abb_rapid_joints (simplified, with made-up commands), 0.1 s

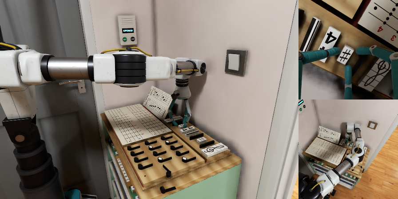R joints 92 25 -97 52 -87 82 114, 706 -146 820, 0 0 -100, -5 100 0, 38, tips 0 -26 200, 22 12 200, -22 13 200. Torso joints 299. Base. Camera 280 -841 1249, 33 88 -34, 93 -37 -5
MoveAbsJ [91.6,24.7,-97.5,52.1,-87.0,81.6,114.3], v10, fine, tool0;
g_MoveTo 38.3;
Set_thumb [0.0,-25.6,199.6];
Set_index [21.9,12.5,199.6];
Set_middle [-22.2,13.0,199.5];
Set_torso [299.1];
Set_base [0.0,0.0,0.0];

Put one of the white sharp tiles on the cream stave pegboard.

MoveAbsJ [91.3,24.9,-97.5,52.3,-87.1,81.2,114.4], v40, fine, tool0;
g_MoveTo 38.9;
Set_thumb [0.0,-25.8,199.6];
Set_index [22.3,12.6,199.7];
Set_middle [-22.9,13.0,199.7];
Set_base [0.1,0.2,0.0];
